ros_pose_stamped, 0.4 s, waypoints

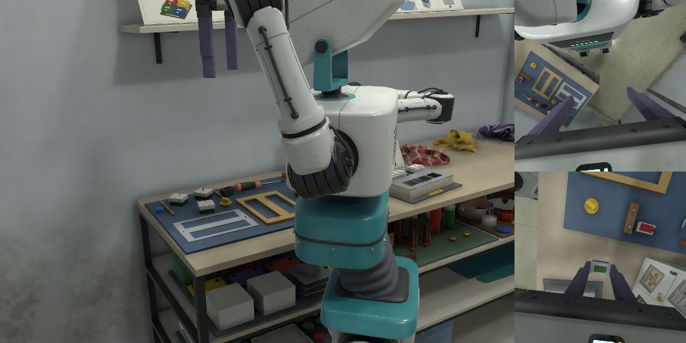R 104 -604 107, 1 1 -100, 74 -67 0, 46. L 303 37 518, 0 0 -100, 0 100 0, 128. Base. Camera -102 1061 634, 29 -90 -31, -95 -30 -4
right_pose: {position: {x: 0.1036, y: -0.6038, z: 0.1069}, orientation: {x: -0.914, y: -0.406, z: -0.005, w: 0.002}}
right_gripper: {position: 0.0458}
left_pose: {position: {x: 0.3027, y: 0.0372, z: 0.5175}, orientation: {x: 0.000, y: 1.000, z: -0.001, w: 0.000}}
left_gripper: {position: 0.1280}
base: {forward: 0.0000, left: 0.0000, turn_left: 0.000}

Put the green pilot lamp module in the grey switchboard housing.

right_pose: {position: {x: -0.0066, y: -0.6972, z: 0.1067}, orientation: {x: -0.903, y: -0.429, z: -0.001, w: 0.001}}
right_gripper: {position: 0.0360}
left_pose: {position: {x: 0.3029, y: 0.0371, z: 0.5175}, orientation: {x: 0.000, y: 1.000, z: 0.000, w: 0.001}}
